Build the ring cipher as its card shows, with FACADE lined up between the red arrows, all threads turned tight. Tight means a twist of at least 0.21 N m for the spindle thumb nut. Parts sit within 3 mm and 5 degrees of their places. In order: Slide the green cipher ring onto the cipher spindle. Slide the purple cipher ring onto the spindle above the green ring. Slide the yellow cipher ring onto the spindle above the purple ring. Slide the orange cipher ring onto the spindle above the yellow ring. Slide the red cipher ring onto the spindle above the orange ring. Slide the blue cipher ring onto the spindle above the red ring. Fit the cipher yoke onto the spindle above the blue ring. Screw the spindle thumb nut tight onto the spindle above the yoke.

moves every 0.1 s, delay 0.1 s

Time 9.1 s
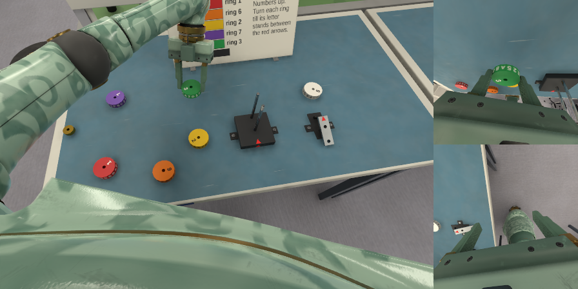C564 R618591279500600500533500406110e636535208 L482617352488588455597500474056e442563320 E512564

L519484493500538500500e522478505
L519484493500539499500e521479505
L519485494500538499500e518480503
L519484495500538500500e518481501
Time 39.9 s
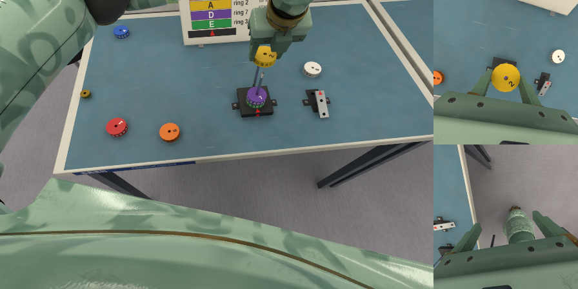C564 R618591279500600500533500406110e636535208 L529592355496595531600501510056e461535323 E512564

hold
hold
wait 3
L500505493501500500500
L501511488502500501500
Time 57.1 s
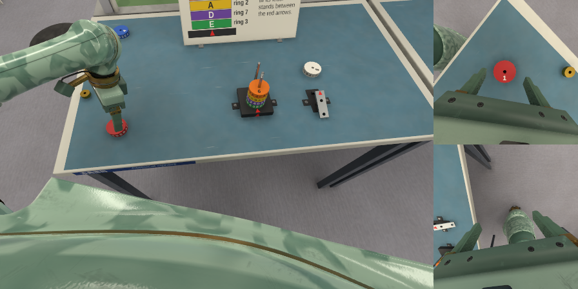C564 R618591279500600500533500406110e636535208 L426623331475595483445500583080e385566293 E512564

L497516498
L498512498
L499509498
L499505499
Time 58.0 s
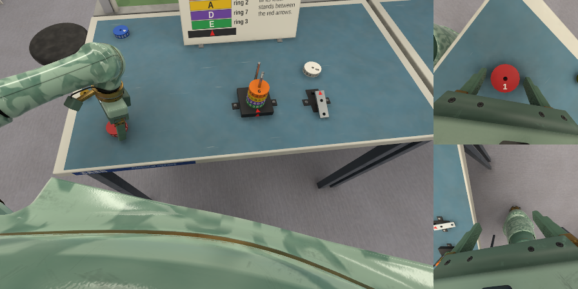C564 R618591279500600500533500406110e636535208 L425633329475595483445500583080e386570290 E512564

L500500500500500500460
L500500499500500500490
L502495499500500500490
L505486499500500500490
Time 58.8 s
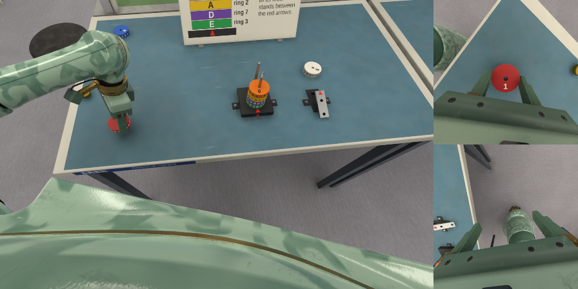C564 R618591279500600500533500406110e636535208 L432625328474595484447500585056e388567295 E512564

L540470495499514500500
L541470495500515500500e525478531
L540470495500514500500e527471532
L540470495499514499500e530469530
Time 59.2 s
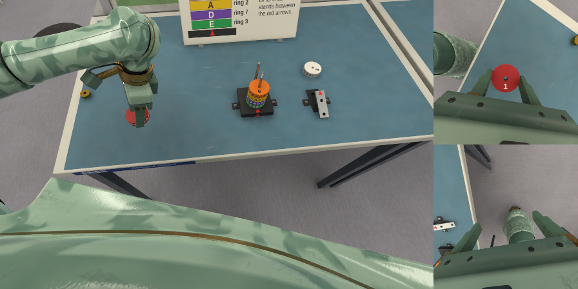C564 R618591279500600500533500406110e636535208 L450612326471595490465499594056e398561307 E512564

L540470496499515499500e533468527
L541470495500515500500e536466524
L538471495500513500500e536470519
L535473496500512499500e534473514
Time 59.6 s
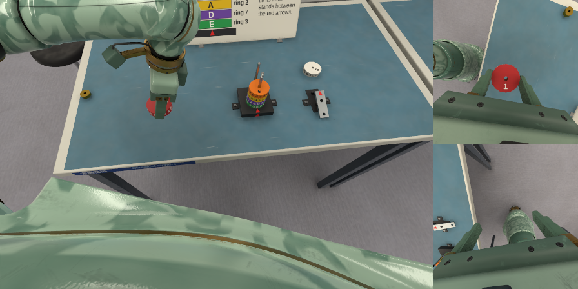C564 R618591279500600500533500406110e636535208 L468598324469595496488500599056e413546319 E512564

L528479497499510499500e528476510
L519486498499507500500
L511492499500504500500
hold
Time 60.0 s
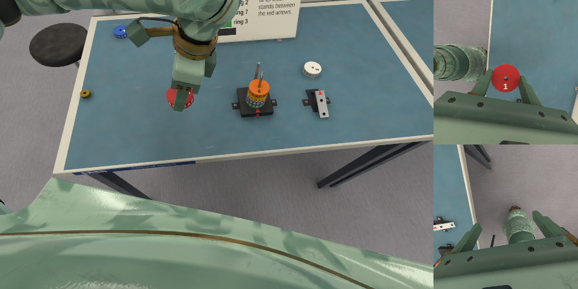C564 R618591279500600500533500406110e635535208 L480589323469595500503501600056e425536324 E512564

L500499499
hold
hold
B501501497
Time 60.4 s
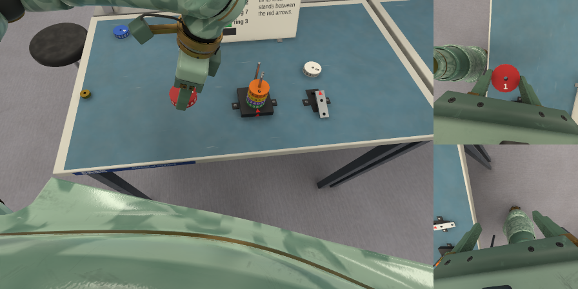C564 R618591279500600500533500406110e636535208 L481588323469595501504500600056e426535324 E512564

B504505488
B507511476
B511516463
B515521452
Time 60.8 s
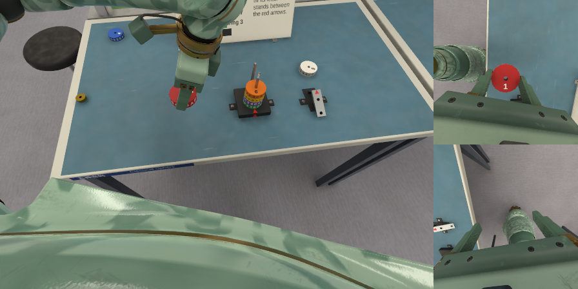C564 R618591279500600500533500406110e634535207 L481588323469595501504500600056e427535326 E512564

B518525443
B520527436
B522529430
B524531427
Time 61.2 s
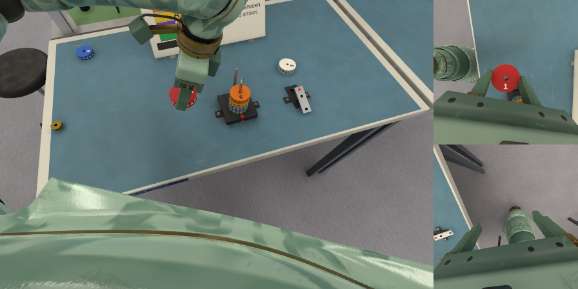C564 R618591279500600500533500406110e636535208 L481588323469595501504500600056e426535324 E512564

B524531426
B523530428
B522529432
B520527437
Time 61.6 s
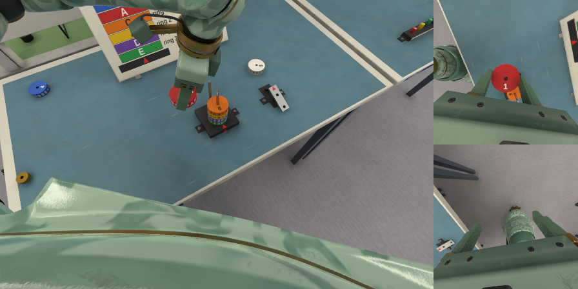C564 R618591279500600500533500406110e636535208 L481588323469595501504500600056e427535324 E512564

B517523445
B514519455
B511515466
B507509478
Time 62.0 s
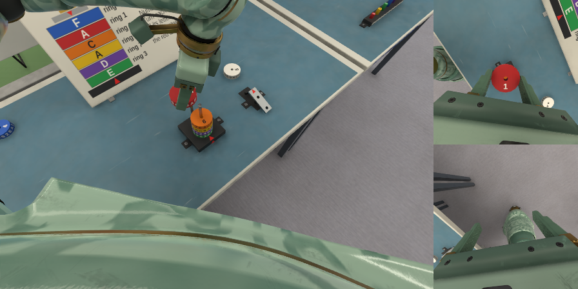C564 R618591279500600500533500406110e636535208 L481588323469595501504500600056e427535324 E512564

B503504490
hold
hold
hold
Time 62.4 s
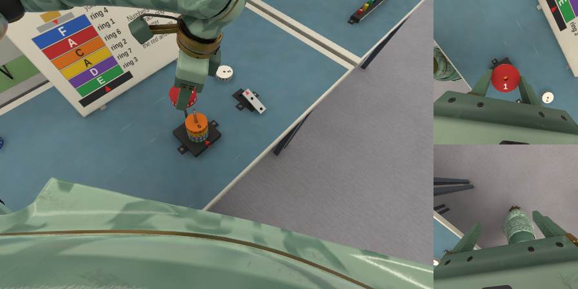C564 R618591279500600500533500406110e635535208 L481588323469595501504500600056e426535324 E512564

hold
hold
hold
L499504498
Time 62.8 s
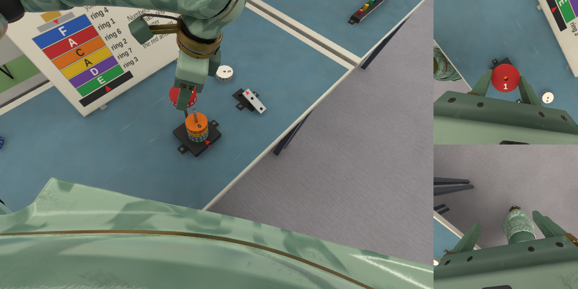C564 R618591279500600500533500406110e636535208 L481588323469595501504500600056e426535324 E512564

L499508498
L499508499
L500506499
hold
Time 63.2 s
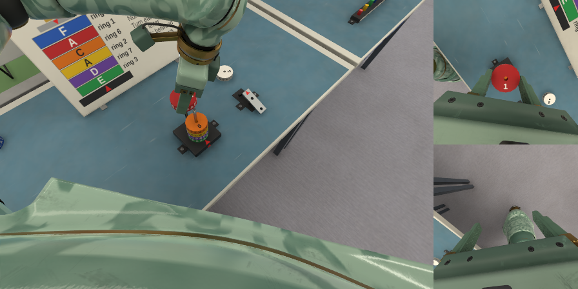C564 R618591279500600500533500406110e636535208 L481591322469595501504500600056e426537324 E512564

hold
hold
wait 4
L506506500
L512511500500499500500
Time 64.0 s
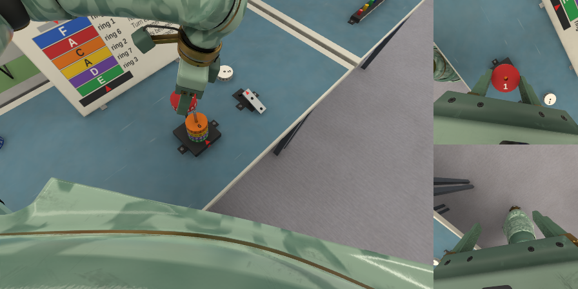C564 R618591279500600500533500406110e636535208 L482592322469595501504500600056e426538324 E512564

L511511501
L508509500
L504507500
L501505500
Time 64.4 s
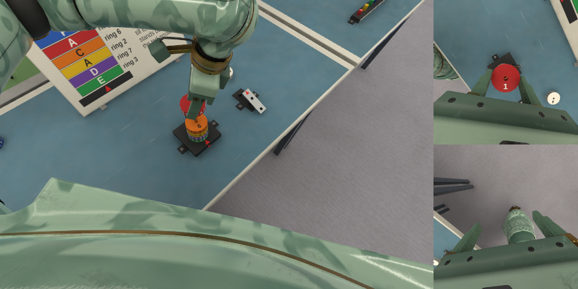C564 R618591279500600500533500406110e636535208 L486597322469595501503500600056e431542325 E512564

L500504500
L500504499
L500504499
L499504499
